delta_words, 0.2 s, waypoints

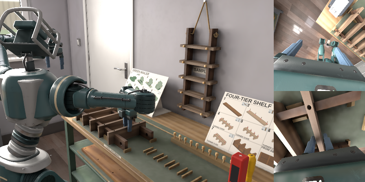R -49 569 1210, 0 100 1, 61 1 -79, 28. L -526 287 1535, 0 100 0, 88 0 -48, 110. Base. Camera 643, 0 28 96, 100 0 0

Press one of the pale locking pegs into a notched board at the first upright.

R up 6 tipaway 0 L right 0 B500500500
